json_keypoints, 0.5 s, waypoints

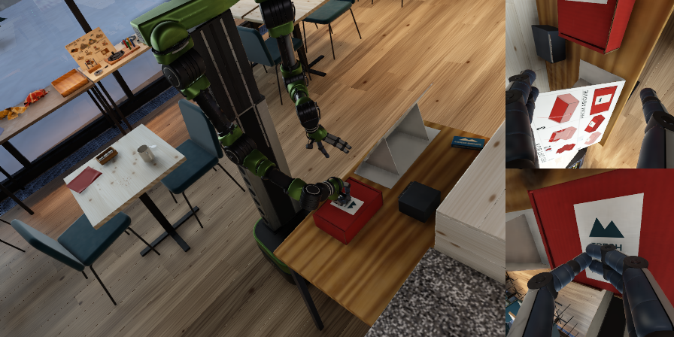R 520 34 928, -2 47 -88, 10 -88 -46, 0, tips 0 -6 144, 12 4 146, -12 5 145. L 383 133 1026, 56 24 -79, -78 -14 -60, 126, tips 0 75 145, 12 -74 147, -12 -74 147. Base. Camera 1296 -563 2102, -70 25 -66, 56 77 -30
{"right": {"points": [522.1, -22.0, 1034.0, 518.9, 42.6, 932.5, 520.9, 25.0, 923.2], "thumb": [0.0, -6.1, 143.9], "index": [11.5, 4.0, 145.7], "middle": [-11.5, 5.3, 145.5]}, "left": {"points": [315.7, 104.2, 1120.5, 326.2, 123.2, 981.7, 440.8, 143.6, 1070.0], "thumb": [0.0, 75.1, 145.3], "index": [11.5, -74.2, 146.9], "middle": [-11.5, -73.9, 147.0]}, "base": [0.0, 0.0, 0.000]}

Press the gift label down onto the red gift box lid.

{"right": {"points": [494.6, -26.0, 1019.1, 491.5, 38.9, 917.7, 493.6, 21.3, 908.4], "thumb": [0.0, -2.4, 142.6], "index": [11.5, 1.9, 145.1], "middle": [-11.5, 1.3, 144.8]}, "left": {"points": [314.4, 103.2, 1120.8, 325.0, 122.7, 982.0, 439.4, 143.0, 1070.6], "thumb": [0.0, 75.3, 145.2], "index": [11.5, -73.5, 147.1], "middle": [-11.5, -74.2, 146.9]}, "base": [0.1, 0.0, 0.000]}
